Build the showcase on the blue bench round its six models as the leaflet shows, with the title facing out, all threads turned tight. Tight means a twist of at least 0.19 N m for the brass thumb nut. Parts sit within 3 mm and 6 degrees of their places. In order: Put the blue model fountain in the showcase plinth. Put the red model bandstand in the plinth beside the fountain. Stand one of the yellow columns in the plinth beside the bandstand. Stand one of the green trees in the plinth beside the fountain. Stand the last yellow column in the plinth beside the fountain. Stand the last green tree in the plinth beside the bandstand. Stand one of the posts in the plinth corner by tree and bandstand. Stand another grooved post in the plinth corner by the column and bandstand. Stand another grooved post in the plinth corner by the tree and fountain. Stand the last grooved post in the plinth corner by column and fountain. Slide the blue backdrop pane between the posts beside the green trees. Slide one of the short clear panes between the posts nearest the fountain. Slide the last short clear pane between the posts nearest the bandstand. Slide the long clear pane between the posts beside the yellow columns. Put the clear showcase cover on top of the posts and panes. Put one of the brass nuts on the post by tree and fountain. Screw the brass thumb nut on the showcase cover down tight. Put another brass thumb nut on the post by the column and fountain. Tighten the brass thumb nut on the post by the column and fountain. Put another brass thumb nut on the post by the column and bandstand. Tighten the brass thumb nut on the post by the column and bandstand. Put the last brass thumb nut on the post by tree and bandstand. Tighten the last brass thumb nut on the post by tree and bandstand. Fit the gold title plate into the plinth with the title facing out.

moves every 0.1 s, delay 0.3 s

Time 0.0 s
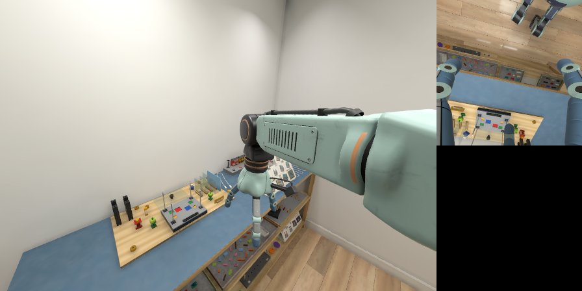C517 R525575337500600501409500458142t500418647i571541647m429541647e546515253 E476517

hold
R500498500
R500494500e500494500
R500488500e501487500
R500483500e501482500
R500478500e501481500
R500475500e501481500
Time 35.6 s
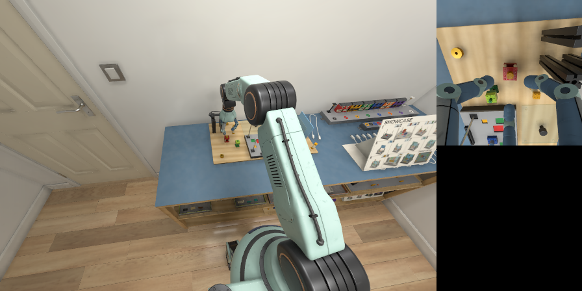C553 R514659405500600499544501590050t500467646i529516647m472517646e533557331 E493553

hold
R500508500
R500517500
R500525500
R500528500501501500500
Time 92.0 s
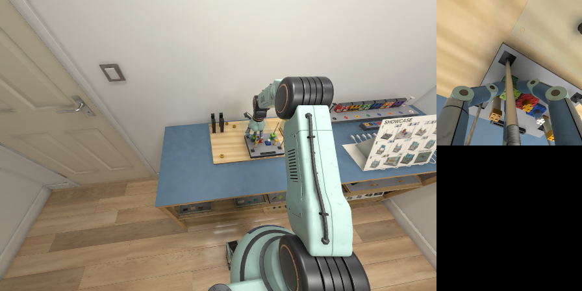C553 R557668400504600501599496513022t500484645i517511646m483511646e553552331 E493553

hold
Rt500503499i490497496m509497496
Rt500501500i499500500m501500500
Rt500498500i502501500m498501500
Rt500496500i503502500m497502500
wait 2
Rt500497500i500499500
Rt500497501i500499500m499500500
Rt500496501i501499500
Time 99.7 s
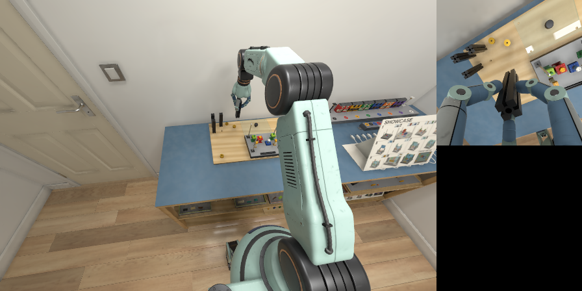C553 R535622414497599513564512424021t500480646i516509645m485509645e545539322 E493553

R517510493499499500500
R507507497
hold
hold
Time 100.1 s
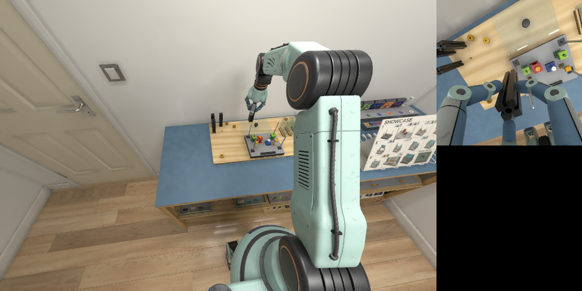C553 R548625408497599512566511426021t500480646i516509645m485509645e551534319 E493553

hold
R500501500
R501502499500501499500
R501504499
R501505499500501500500
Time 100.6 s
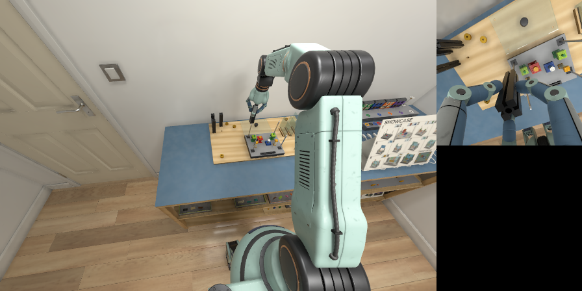C553 R549625408497599511566511426021t500480646i516509645m485509645e551534319 E493553

R501505500m516489490
R500505500
R500505500
R500505500
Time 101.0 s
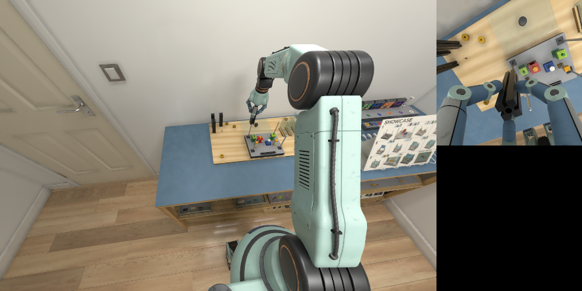C553 R550627407497599511565510425021t500480646i516509645m485509645e552535319 E493553

R500504500
R500505500
R500505500
R500503500
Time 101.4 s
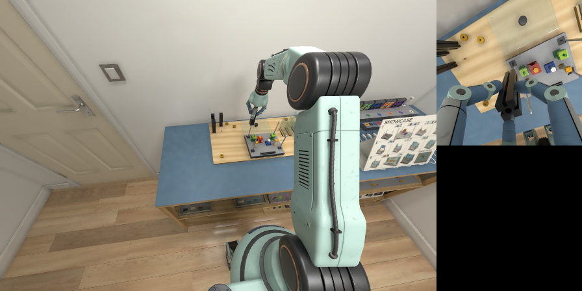C553 R550629407497599511565510425021t500480646i516509645m485508645e552535320 E493553

hold
hold
R500503500i483490490m518490490
R500510500
R500518500
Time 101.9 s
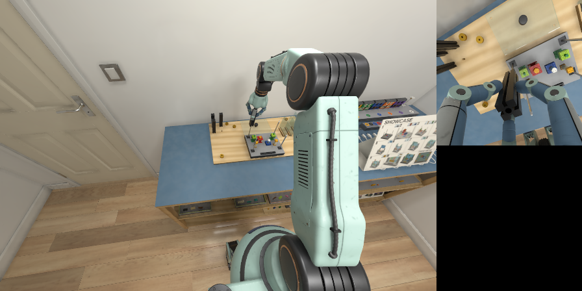C553 R550631407497599511565510425021t500480646i516509645m485508645e551536320 E493553

R500524500
R500528500
R500533499
R500532500
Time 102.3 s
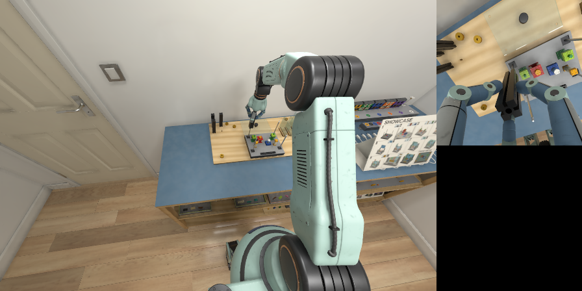C553 R550638407497599511565510425021t500480646i515510645m485508645e551538322 E493553

R500529500
R499523499
R499516499
R500511499
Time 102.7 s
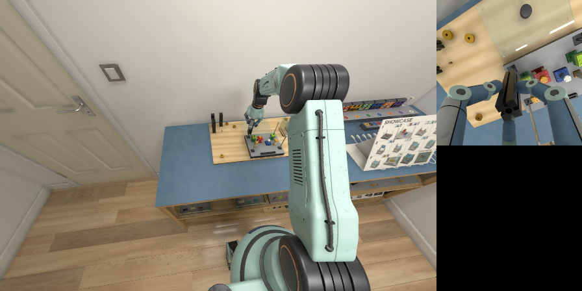C553 R550652407497599511565510425021t500480646i516510645m485508645e551544327 E493553

hold
R500501500
hold
hold
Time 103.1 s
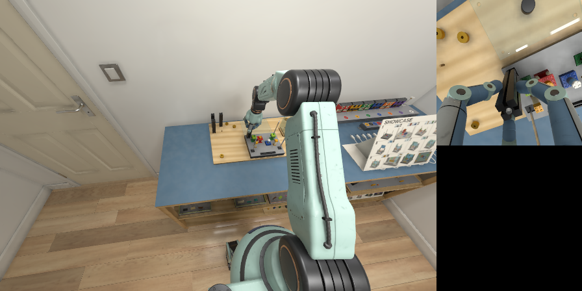C553 R550657407497599511565510425021t500480646i516509645m485508645e551547328 E493553

hold
R500501500
R500503500
R500504500
R500505500
R500506500
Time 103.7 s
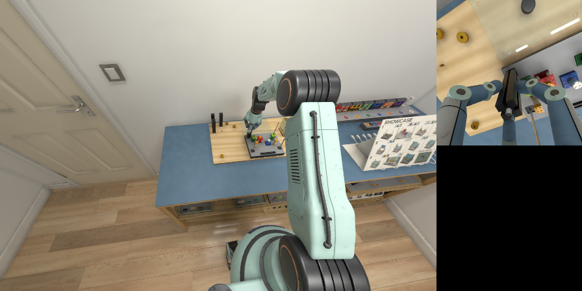C553 R550657407497599511565510425021t500480646i516510645m485508645e551547328 E493553

R500500500
hold
hold
hold
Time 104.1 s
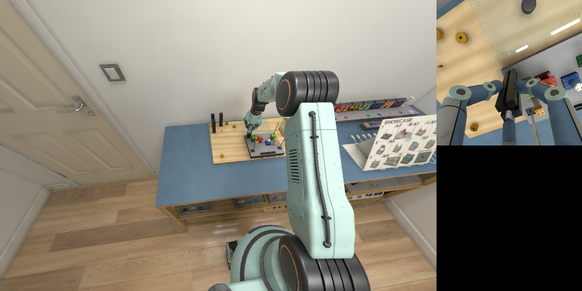C553 R550658408497599511565510425021t500480645i516510645m485508645e551548329 E493553

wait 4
R501501500
R500501500500499500500
R498501499500498500500
R498501500500500500500
R500500501500503500500
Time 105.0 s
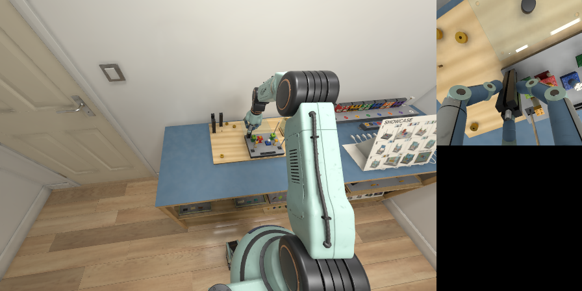C553 R550658408497599511565510425021t500480645i515510645m485508645e552548329 E493553

R500500500
R500500498
R499501499500498500500
R499501501500497500500
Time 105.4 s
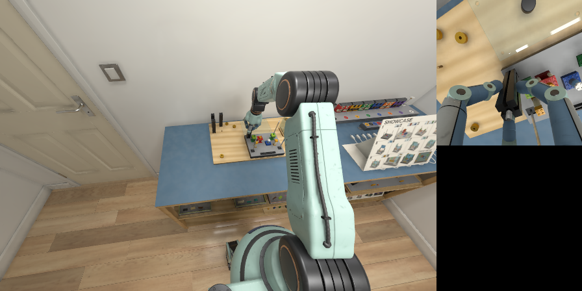C553 R550658408498599511564510424021t500480645i516510645m485509645e551548329 E493553

R500501501
R501501500500501500500
hold
R500501500
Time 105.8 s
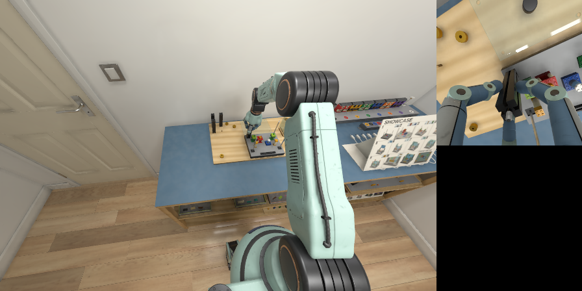C553 R550659408497599511566510425021t500480645i516510645m485508645e551548329 E493553

hold
hold
Rt500512495i487491493m514492492
Rt500505498i495497497m506497497
Rt500499500i501500500m499500500
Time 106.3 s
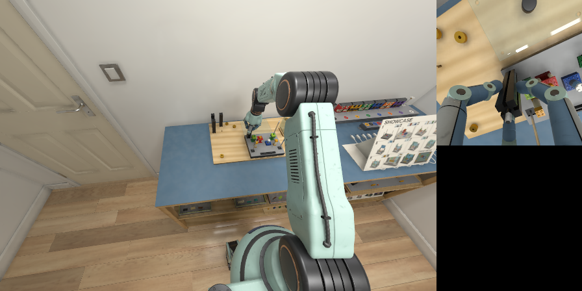C553 R550659408497599511565510425021t500480646i516510645m485508645e551548329 E493553

Rt500497500i502502500m498501500
Rt500497500i503502500m497501500
Ri502501500m498501500
hold
Rt500499500i502501500m497502500
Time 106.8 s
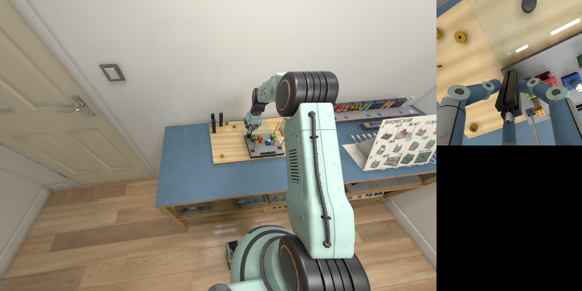C553 R550659408497599511565510425027t500477646i518511645m483510645e551548329 E493553

Rt500498501i502501501m497502501
Ri503501501m497502501
hold
hold
R500488500t500498500i502501501m498501500
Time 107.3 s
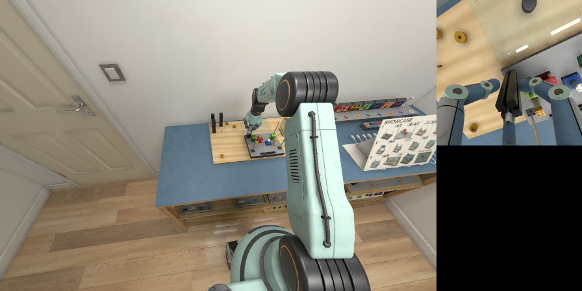C553 R550659408497599511565510425033t500475647i521512646m479512646e551548329 E493553

R499475500
R498462500
R494457502500498500500m499501500
R476467508500494499500
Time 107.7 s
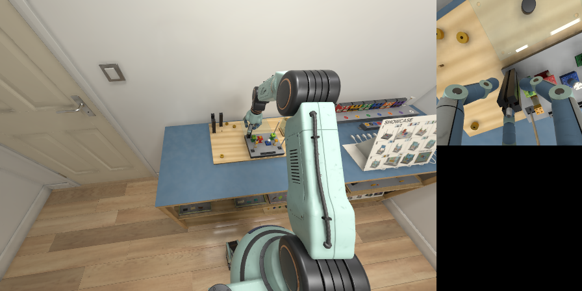C553 R550654407497599511565510425037t500473647i523513647m477513646e551545327 E493553

R456484514500490499500
R445496517500487499500
R444499517501487499500
R444500517501487499500
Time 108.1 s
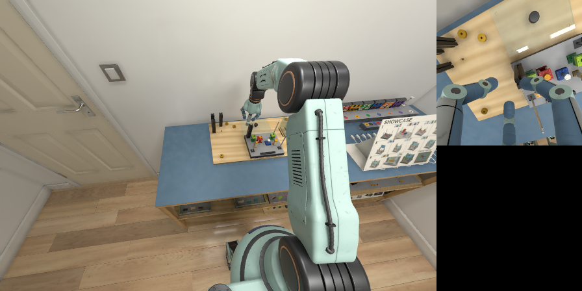C553 R539640411497599511571510431038t500473647i523513647m477514646e546542325 E493553

R443500517501486499500
R443501517502486499500
R446503517502487500500
R456510514501490500500
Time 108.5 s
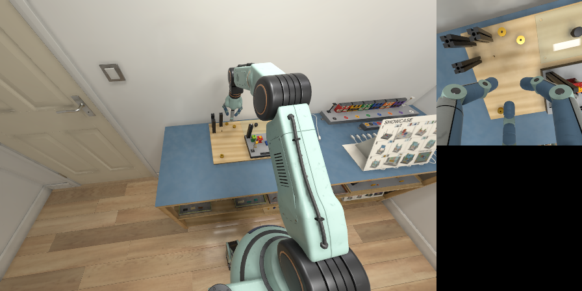C553 R514640418497599512584509447038t500473647i523513647m476514646e534553330 E493553

R468518510501493500500
R483521506501496500500
R494520502
R500511501
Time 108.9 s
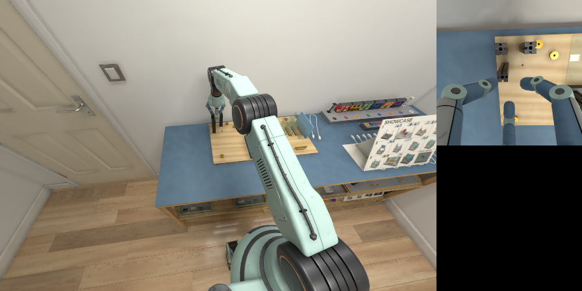C553 R495644424496599513592508461038t500473647i523513647m476514646e525571334 E493553

R501504500
hold
hold
R501507501
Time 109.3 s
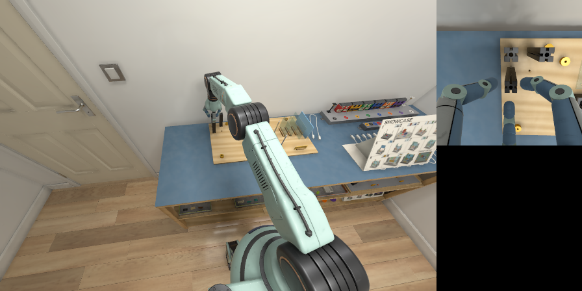C553 R493649424496599513592509462038t500473647i523513647m476514646e523575335 E493553

R501516501500499500500
R501524500
R500527500
R500527500
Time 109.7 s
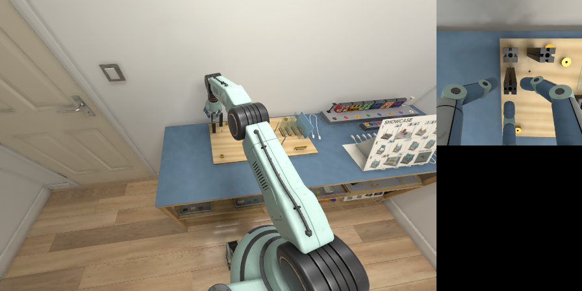C553 R494653425496599513592509462038t500473647i523513647m476514646e524576335 E493553

R500525500
R500519500
R500514500
R500508500
